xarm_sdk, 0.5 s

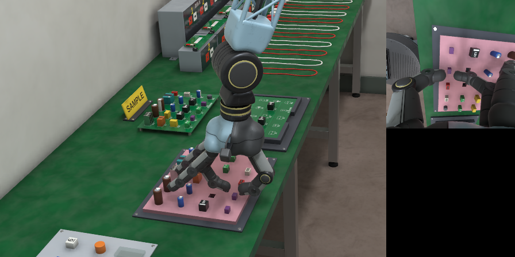R 462 365 20, 8 2 -100, 97 24 8, 15, tips 0 -22 158, 30 120 161, 0 16 159, -30 124 157. Camera -110 1329 736, 50 -74 -45, -85 -52 -9
arm.set_servo_cartesian([462.0, 364.8, 19.6, 175.1, 0.0, 104.1])
arm.set_gripper_position(86)
arm.move_thumb(0.0, -22.2, 157.6)
arm.move_index(30.3, 120.2, 161.0)
arm.move_middle(0.0, 16.5, 159.2)
arm.move_ring(-30.3, 123.6, 157.3)

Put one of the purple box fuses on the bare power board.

arm.set_servo_cartesian([462.1, 364.6, 19.5, 175.1, 0.0, 104.1])
arm.set_gripper_position(75)
arm.move_thumb(0.0, -19.2, 158.1)
arm.move_index(30.3, 122.1, 159.4)
arm.move_middle(0.0, 17.1, 159.8)
arm.move_ring(-30.3, 125.1, 156.8)
